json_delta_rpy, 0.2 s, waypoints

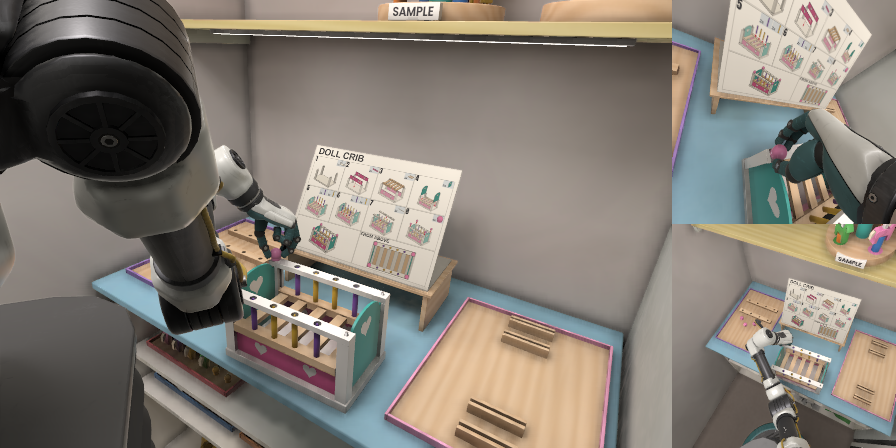R 510 -392 180, 1 1 -100, 6 -100 -1, 18, tips 14 29 125, 24 62 126, 6 61 125, -10 42 56, -22 42 51. Base. Camera -291 -217 601, 85 -33 -40, -35 -94 3

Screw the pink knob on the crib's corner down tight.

{"arm": {"position": {"x": 1.7, "y": 1.4, "z": 0.2}, "rotation": {"roll": -0.4, "pitch": 0.2, "yaw": -16.2}, "grip": 0.03, "thumb": {"thumb_x": 4.5, "thumb_y": 13.3, "thumb_z": -3.2}, "index": {"index_x": -1.4, "index_y": -7.4, "index_z": -2.2}, "middle": {"middle_x": -0.2, "middle_y": -5.1, "middle_z": -2.6}, "ring": {"ring_x": -0.1, "ring_y": 0.3, "ring_z": 0.0}, "little": {"little_x": 0.5, "little_y": -0.4, "little_z": 0.1}}, "base": {"forward": 0.2, "left": 0.0, "turn_left": 0.0}}
